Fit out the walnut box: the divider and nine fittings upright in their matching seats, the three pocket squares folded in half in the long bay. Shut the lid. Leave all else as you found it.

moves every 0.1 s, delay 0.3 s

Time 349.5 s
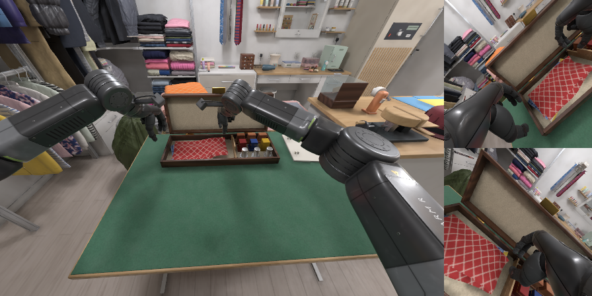C540 R503586386499599513483487598025t515527624i524567625m506567625r490540565l479539560e569552306 L442578364500600505490505401047t514484624i524422625m507422626r490460566l479461559e389551281 E497530

R503516506502501500500i500496500 L492497465503499499500t500505500i500495500m500495500
R502515506t500503500i500495500m500496500e497506501 L492497465502499499500t500502500i500498500m500498500
R501515505t500504500e496505501 L491496464502499500500t500505500i500495500m500495500
R501514505t500504500m500498500 L492496465502499500500t500502500i500498500m500498500
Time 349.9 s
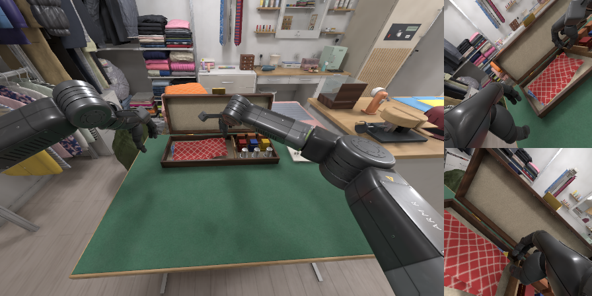C540 R504594389499598520485480597015t515531624i524561625m506560626r490540566l478539560e570558306 L437578348501599511492511401056t515488624i524418625m507418626r490460566l479461559e377552268 E497530

R502514506t500504500 L492496467503500500500t500505500i500495500m500495500
R502515507t500504499i500497499m500497499l501500499 L493498470502500500500t500502500i500498500m500498500
R501513509t499501500i500499500m500500499l501500500 L494498475502499500500t500504500i500496500m500496500
R500511508 L496497480t500502500i500498500m500498500
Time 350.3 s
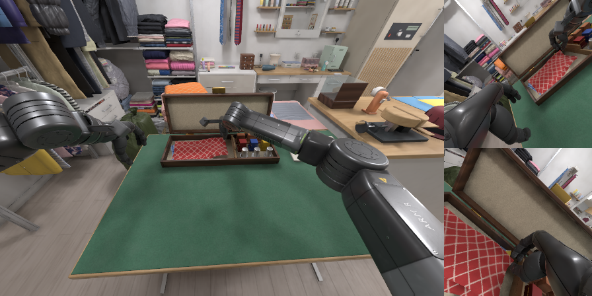C540 R504600391499598520485480597008t515535624i524557625m506557626r490540566l478539560e570559306 L434576336501599514493515401063t515492624i524414625m507414626r490460566l479461559e372552259 E497530

R500509507t500500501i500501501m500501501 L497497484501500500500t500503500i500498500m500498500
R501507506 L499498489
R501505504 L500499494
R501503502 L501499497
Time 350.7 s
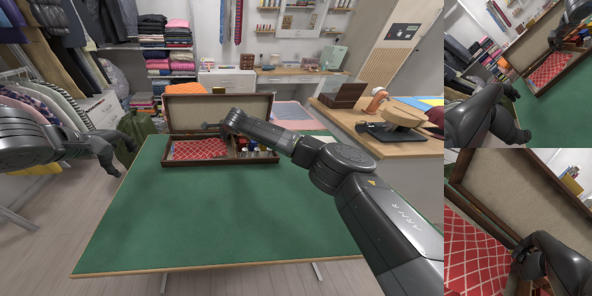C540 R504605395499598520485480597006t515536624i524556625m506557625r490540566l479539560e566562306 L431576326501598517494517402070t515496624i524410625m507410626r490460566l479461559e367553249 E497530

hold
hold
hold
R501495499t500499500i500501500m500501500
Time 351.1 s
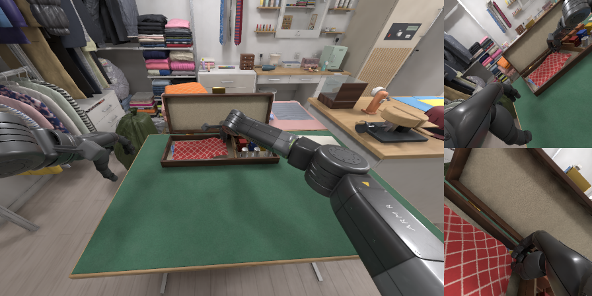C540 R504608397499598520485480597005t515537625i524557626m506557626r490540566l479539560e564564306 L430576324501598518494518402072t515497624i524410625m507410626r490460566l479461559e366553246 E497530

R501491498t500498500i500502500
R500486497m500502500
R500482497
R500477496t500497500i500503500m500504500
R500473495501500500500t500499500i500501500m500501500
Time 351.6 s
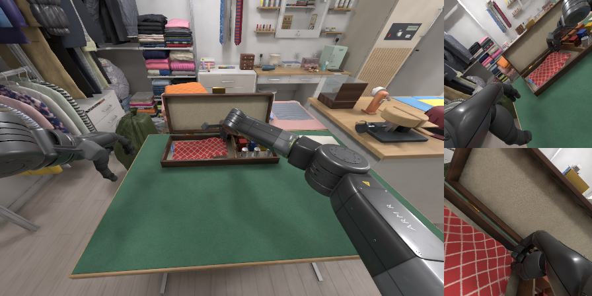C540 R504606397499598521485479597006t515536625i524557626m506557626r490540566l479539560e564563306 L430576324501598518494518402072t515497624i524410625m507410626r490460566l479461559e366553246 E497530

R499469495503501501500t500494500i500506500m500506500e504484500
R498465494505501501500t500499500i500501500m500501500
R498462494506502501500t500494500i500506500m500506500
R498461493507502501500t500499500i500501500m500501500
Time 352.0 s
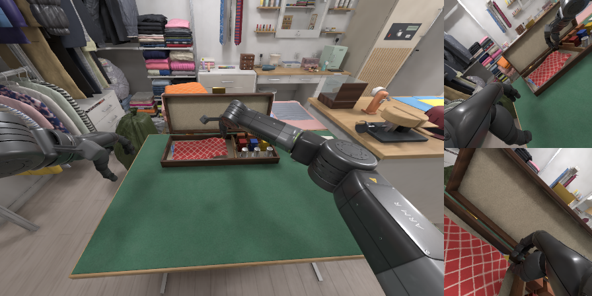C540 R503596395499598522485478597012t515534625i524560626m506560626r490540566l479539560e566558307 L430576324501598518494518402072t515497624i524410625m507410626r490460566l479461559e366553246 E497530

R497459494508502501500t500493500i500506500m500506500
R497460495508502501500t500499500i500501500m500500499
R497460500508503501500t500494500i500506500m500505500e496482499
R498462504508503502500t500499500i500501500m500501500e494482499
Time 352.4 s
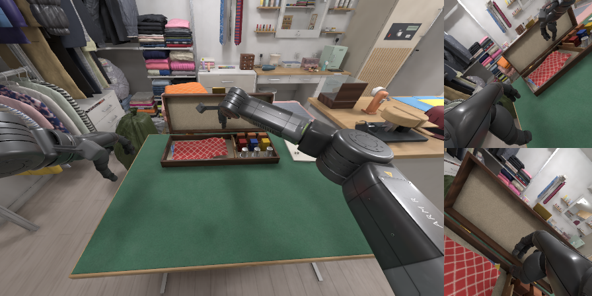C540 R502583394498596529488471595021t515529625i524565626m506565626r490540566l479539560e568553306 L430576324501598518494518402072t515497624i524410625m507410626r490460566l479461559e366553246 E497530

R497462509508502502500t500494500i500506500m500506500
R497463513508502502500t500499500i500500499m500501500
R498467517508502501500t500494500i500506500m500506500
R498473521507502501500t500490500i500510500m500510500
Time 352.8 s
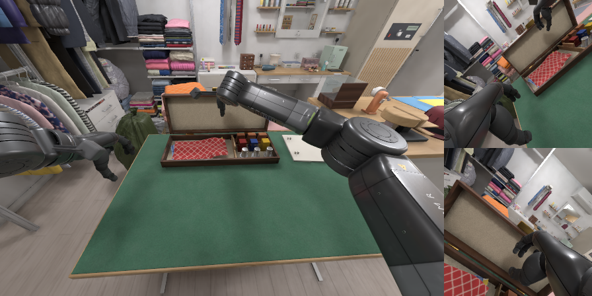C540 R501566394498591540492459591029t515525625i524569626m506569626r490540566l479539560e567546306 L430576324501598518494518402072t515497624i524410625m507410626r490460566l479461559e366553246 E497530

R499485527506502501500t500487500i500513500m500513500
R499495532504501501500
R499503532503500501500
R499507527503500500500
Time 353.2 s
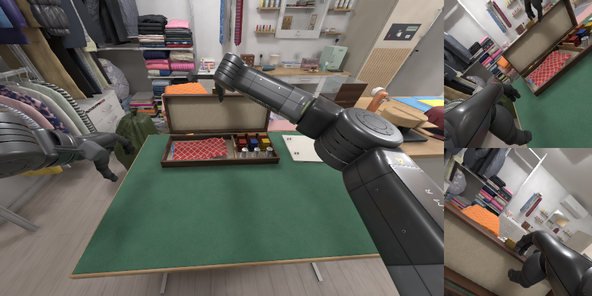C540 R499552404498586551496449586046t515517625i524578626m506578626r490540566l479539560e558541306 L430576324501598518494518402072t515497624i524410625m507410626r490460566l479461559e366553247 E497530

R500512516 L501498499
R501517507
R502517502
R502515500
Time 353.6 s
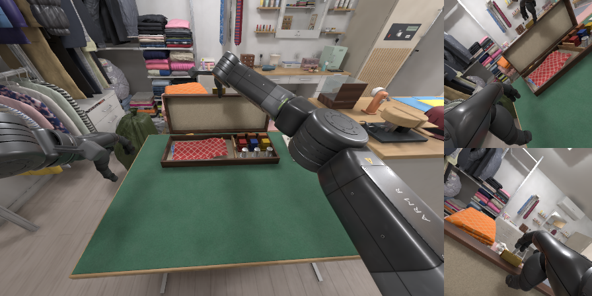C540 R499553415497585553496447584060t515510625i524584625m506584625r490540566l479539560e547542306 L430576324501598518494518402072t515497624i524410625m507410626r490460566l479461559e366553246 E497530

R501510499
R501506499
hold
R501500498
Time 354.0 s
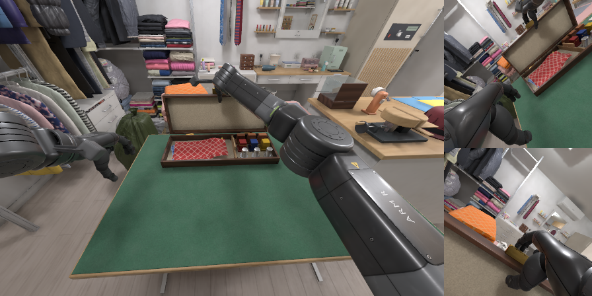C540 R499560418498584554496446584060t515510625i524584625m506584625r490540566l479539560e545546306 L431576324501598518494518402072t515497624i524410625m507410626r490460566l479461559e366553247 E497530

hold
hold
hold
hold
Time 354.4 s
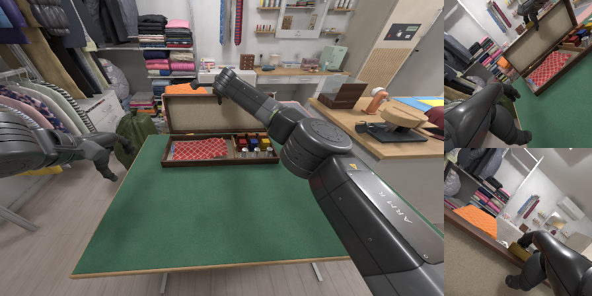C540 R498562418498584554496446584060t515510625i524584625m506584625r490540566l479539560e545547306 L430576324501598518494518402072t515497624i524410625m507410626r490460566l479461559e366553247 E497530

hold
R502499498
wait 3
R502498496
R502497494
R502496492t501504500i500498500m500498500r500500499l500500499e510497500
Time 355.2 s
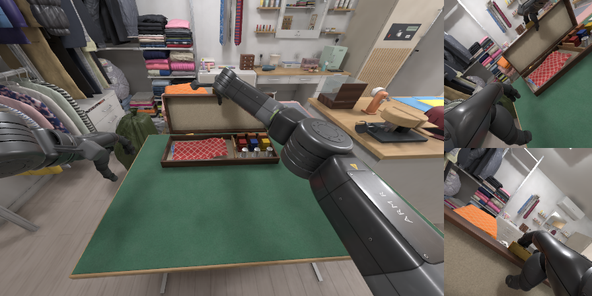C540 R499562418498584554496446584060t515510625i524584625m506584625r490540566l479539560e546547306 L430576324501598518494518402072t515497624i524410625m507410626r490460566l479461559e366553247 E497530

R501496491t500502500r500500501l499500500e510496500
R502495490t500503500r499500500l500500499
R501495487t500502499i500497500m500498499r500500498l500500498
R502494485t500503499i500496500r500500497
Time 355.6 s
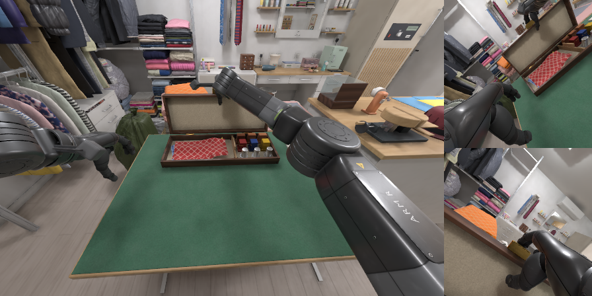C540 R499561416498584554496446584058t515511625i524584625m506583625r490540565l479539559e549547306 L430576324501598518494518402072t515497624i524410625m507410626r490460566l479461559e366553246 E497530

R502494483t500503500m500498500r500500497l501500497
R502495482t500503500i500496500m500497500r500501497l500501498
R502495481l500501498
R502496480t500503500i500496500m500497500
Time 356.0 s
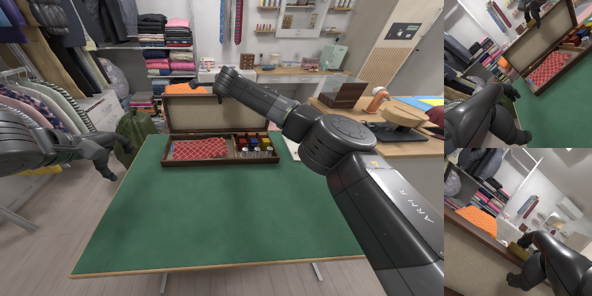C540 R499560411498584554497446584052t515514624i524582625m506581625r490540564l479539558e555545306 L430575324501598518494518402072t515497624i524410625m507410626r490460566l479461559e366553246 E497530

R502497480m500497500
R502498480t500502500i500497500m500497500
R502498480t500503500i499497500m500497500r500500499e513497498
R502499481i500497500m500497500e512497498 Le501497499
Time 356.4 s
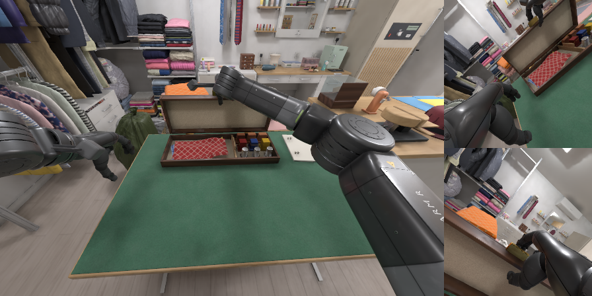C540 R499558402498584555497445584046t515518624i524578625m506578625r490541561l478540555e563545306 L430576324501598518494518402072t515497624i524410625m507410626r490460566l479461559e366553246 E497530

R502500481t500503500i500497500m500497500e511499498
R502500482t500503500i500497500m500497500e510501498
R502501483i500497500m500497500e509500498
R502501485501500500500t500503499i500497499m500497499
